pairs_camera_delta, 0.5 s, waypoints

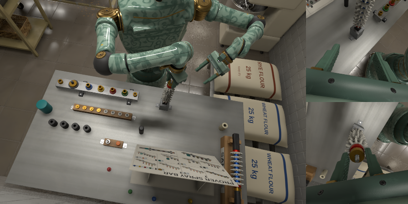R 83 -90 870, -8 41 91, -50 -81 32, 34. L 244 -132 950, -69 54 48, -40 -84 36, 70. Base. Camera 1029, 6 -41 -91

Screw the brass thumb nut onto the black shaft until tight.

R: position x=+0 y=+0 z=+0 rotation rx=+0.0 ry=+0.8 rz=+1.7 grip=+8 | L: position x=-1 y=-1 z=+0 rotation rx=+0.0 ry=-0.1 rz=-0.3 | base forward=+0 left=+0 turn_left=+0.0
